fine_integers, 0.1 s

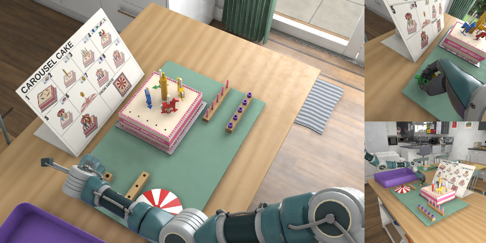R 436 -726 43, 31 -22 -93, -75 -66 -9, 9, tips 15 35 124, 24 59 126, 6 60 126, -10 40 62, -21 39 56. Base. Camera 428 -89 1143, -28 -49 -82, -87 49 0
43556,-72589,4269,27336,-12643,5833,933,1509,3506,12413,2400,5913,12578,648,5965,12559,-998,3988,6213,-2071,3937,5597,0,0,0

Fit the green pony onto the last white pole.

43565,-72585,4255,27339,-12642,5829,0,1607,4931,11974,2275,5205,12358,600,5244,12269,-998,3988,5913,-2071,3937,5397,-17,-11,1
